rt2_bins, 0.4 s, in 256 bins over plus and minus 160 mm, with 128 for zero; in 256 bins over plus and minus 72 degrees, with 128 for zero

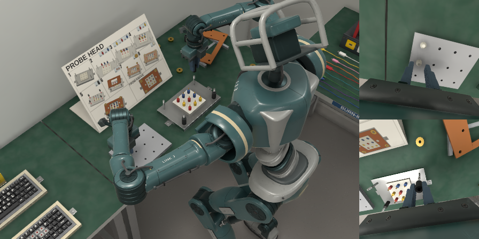R 428 -88 127, -1 1 -100, 0 -100 -1, 17. L 361 360 53, 0 0 -100, 0 -100 0, 28. Base. Camera -385 871 1357, 43 -45 -78, -74 -68 -1

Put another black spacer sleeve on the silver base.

0 128 128 124 128 128 128 255 128 128 128 128 128 128 190 128 128 128
